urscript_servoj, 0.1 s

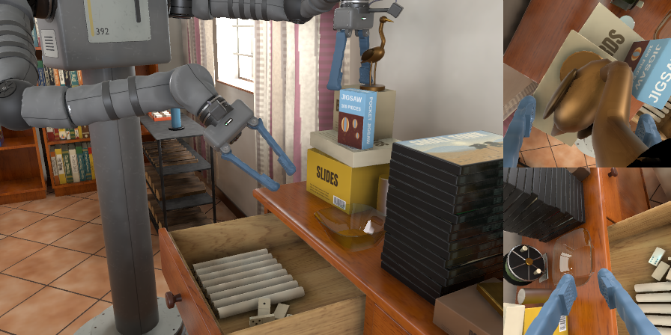R joints 49 19 -61 86 42 -65 -77, 702 6 862, 69 33 -65, -17 -79 -59, 28. L joints 82 39 -70 72 126 -129 83, 637 303 1005, 0 0 -100, 9 -100 0, 124. Camera 1259 -556 1138, -71 63 -31, 66 75 -2
servoj([0.8598, 0.3274, -1.0652, 1.5068, 0.7308, -1.1346, -1.3371]) # right
rq_move(197) # right
servoj([1.4370, 0.6747, -1.2154, 1.2639, 2.1953, -2.2531, 1.4453]) # left
rq_move(0) # left

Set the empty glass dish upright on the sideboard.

halt
